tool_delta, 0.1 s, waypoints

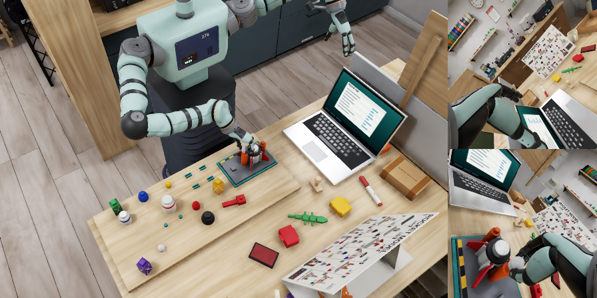R 56 1120 841, 4 100 -2, 89 -4 -45, 16, tips 13 23 104, 18 53 106, 3 50 104. L 367 814 1045, 0 100 0, -56 0 83, 81, tips 13 10 103, 18 -89 104, 3 -90 105. Base. Camera 1254, -2 80 60, 100 2 0

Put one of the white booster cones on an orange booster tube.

R500500501500500500486t501509498i500492497m500499500 L500500500500500500500 B500501500
